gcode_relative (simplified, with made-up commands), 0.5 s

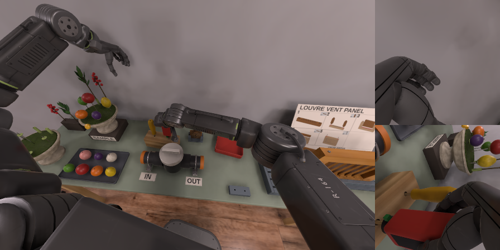R 491 249 986, 54 2 -84, -11 99 -5, 36, tips 13 13 106, 17 61 105, 3 61 105, -11 61 101, -23 60 92. L 546 440 1215, 14 -1 -99, -99 9 -14, 63, tips 13 -2 104, 18 -77 105, 4 -77 105, -11 -77 102, -23 -76 91. Base. Head 17 47. Camera 130 27 1438, 65 20 -74, 29 -96 0

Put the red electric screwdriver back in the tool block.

T1 G91 G1 X-0.1 Y-0.1 Z-0.5 A0.0 B0.0 C0.0 S42.6
T1 M100 (thumb) -1.7 -38.4 10.5
T1 M100 (index) -0.1 21.9 6.6
T1 M100 (middle) -0.5 14.1 3.4
T1 M100 (ring) -0.1 5.7 0.7
T1 M100 (little) -0.1 5.2 0.0
